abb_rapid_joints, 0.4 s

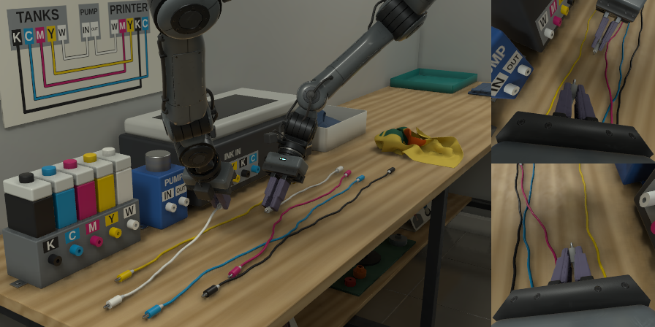R joints 46 24 -97 57 -28 17 -153, 445 -67 18, 0 64 -77, 100 0 0, 12. L joints 63 35 -122 79 -6 8 -123, 461 109 79, 16 -62 -77, -97 -26 0, 12. Torso joints 707. Base. Camera -313 1140 570, 54 -79 -30, -82 -57 0
T_ROB_R: MoveAbsJ [46.1,24.3,-96.8,56.5,-28.4,17.1,-153.0], vmax, fine, tool0;
T_ROB_R: g_MoveTo 12.0;
T_ROB_L: MoveAbsJ [62.8,35.2,-121.8,79.3,-5.9,7.8,-122.8], vmax, fine, tool0;
T_ROB_L: g_MoveTo 12.0;
Set_torso [707.4];
Set_base [0.0,0.0,0.0];

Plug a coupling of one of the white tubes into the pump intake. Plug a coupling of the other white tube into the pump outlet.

T_ROB_R: g_MoveTo 0.0;
T_ROB_L: MoveAbsJ [57.9,38.6,-116.8,84.5,-1.4,-6.6,-114.0], vmax, fine, tool0;
T_ROB_L: g_MoveTo 0.0;
Set_base [0.0,0.1,0.0];
